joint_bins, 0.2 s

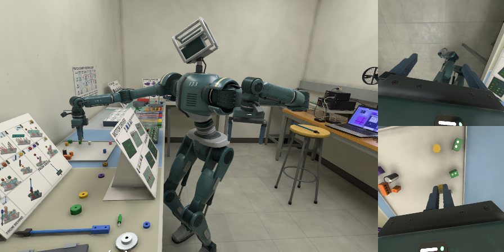R joints 67 45 -64 60 -109 90 -139, 567 -400 58, 1 -1 -100, -50 -87 0, 11. L joints 89 128 -69 141 -73 102 -123, 162 426 224, 0 -1 -100, 66 -75 1, 110. Torso joints 377. Base. Camera 834 855 500, -63 -72 -29, -76 65 5

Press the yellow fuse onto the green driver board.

109 166 136 189 138 131 192 0 128 128 128 128 128 128 128 255 128 128 128 128
